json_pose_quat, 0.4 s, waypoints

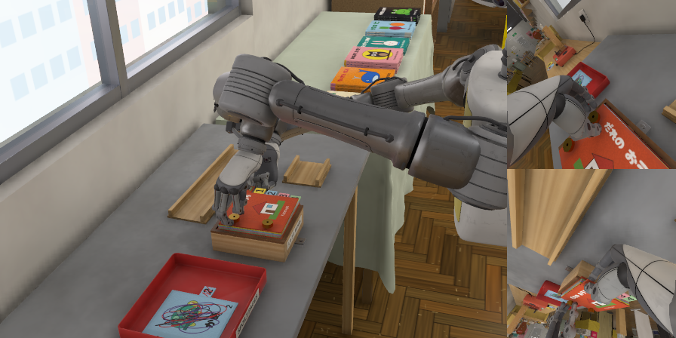R 624 -137 68, -1 100 2, -14 2 -99, 0, tips 18 44 132, 19 57 133, 7 48 68, -11 46 60. L 605 15 90, 0 0 -100, -25 -97 0, 33, tips 15 -26 135, 25 -75 135, 7 -75 135, -11 -43 71. Base. Camera 139 1069 816, 32 -82 -47, -94 -34 -5
{"right": {"position": [0.624, -0.137, 0.068], "rotation": [0.712, -0.698, 0.047, 0.052], "gripper": 0.000, "thumb": [0.018, 0.044, 0.132], "index": [0.019, 0.057, 0.133], "middle": [0.007, 0.048, 0.068], "ring": [-0.011, 0.046, 0.060]}, "left": {"position": [0.605, 0.015, 0.090], "rotation": [0.001, 0.992, -0.128, 0.000], "gripper": 0.033, "thumb": [0.015, -0.026, 0.135], "index": [0.025, -0.075, 0.135], "middle": [0.007, -0.075, 0.135], "ring": [-0.011, -0.043, 0.071]}, "base": [0.000, 0.000, 0.000]}

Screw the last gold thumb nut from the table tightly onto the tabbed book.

{"right": {"rotation": [0.713, -0.698, 0.047, 0.052], "thumb": [0.024, 0.075, 0.114], "index": [0.023, 0.032, 0.119], "ring": [-0.011, 0.046, 0.061]}, "left": {"position": [0.604, 0.015, 0.089], "rotation": [0.001, 0.933, 0.360, 0.001], "middle": [0.006, -0.076, 0.135], "ring": [-0.011, -0.044, 0.071]}}
